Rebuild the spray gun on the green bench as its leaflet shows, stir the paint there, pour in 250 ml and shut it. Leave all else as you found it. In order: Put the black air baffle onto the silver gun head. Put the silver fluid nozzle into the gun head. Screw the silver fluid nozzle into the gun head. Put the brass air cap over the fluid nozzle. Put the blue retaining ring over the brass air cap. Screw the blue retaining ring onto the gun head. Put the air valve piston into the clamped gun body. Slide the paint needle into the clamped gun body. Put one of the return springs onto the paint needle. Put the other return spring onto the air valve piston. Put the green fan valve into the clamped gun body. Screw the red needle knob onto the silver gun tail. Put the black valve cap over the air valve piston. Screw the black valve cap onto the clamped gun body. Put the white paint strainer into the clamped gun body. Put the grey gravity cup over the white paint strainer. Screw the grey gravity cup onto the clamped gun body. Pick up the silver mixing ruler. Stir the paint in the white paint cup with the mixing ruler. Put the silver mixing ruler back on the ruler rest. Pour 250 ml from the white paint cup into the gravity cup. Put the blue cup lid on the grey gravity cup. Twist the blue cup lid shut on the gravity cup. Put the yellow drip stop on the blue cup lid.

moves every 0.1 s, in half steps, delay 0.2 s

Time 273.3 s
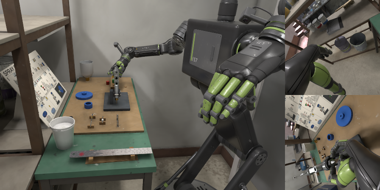C523 R462590540512501401430571492009t509530607i527563608m506545569r490542562l478540556e549560587 L541545346500600500592500539096t515512623i521394624m504394625r487393622l472396602e638511351

Rt505508499i495492498
Rt506506499
hold
Rt506505498i496495497
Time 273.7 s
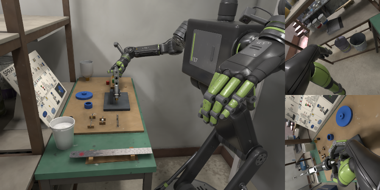C523 R462590541512501401430571492002t507534607i528558608m506545569r490542562l478540556e549560587 L541545346500600500592500539096t515512623i521394624m504394625r487393622l472396602e638511351

Rt506504497i495495496
Rt507504497i494495496
Rt508505497i495495497
Rt507505497i495494497
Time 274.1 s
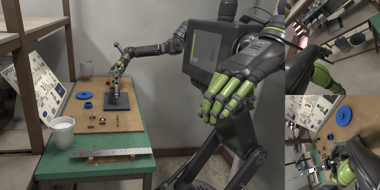C523 R462590541512501401430571492005t511533608i525560609m506545569r490542562l478540556e549560587 L541545346500600500592500539096t515512623i521394624m504394625r487393622l472396602e638511351

Rt507505497
hold
Rt503499499i499499499
Rt502498499i499503499
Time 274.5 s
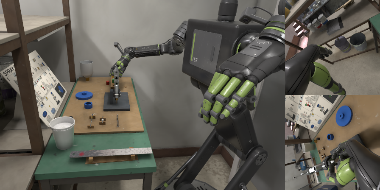C523 R462590541512501401430571492006t517532607i519561609m506545569r490542562l478540556e549560587 L541545346500600500592500539096t515512623i521394624m504394625r487393622l472396602e638511351

Rt502497499i499504499
Rt499498500i501503500
Rt493499500i505501500
Rt488501500i510498500
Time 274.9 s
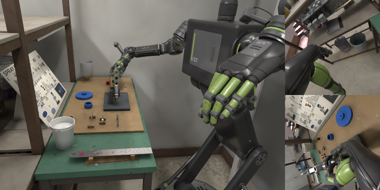C523 R462589540512501401430571492010t520529606i518564608m506545569r490542562l478540556e549560587 L541545346500600500592500539096t515512623i521394624m504394625r487393622l472396602e638511351

Rt488503500i511496500
Rt492504500i506495500
Rt499506500i500494499
Rt504507499i496493498
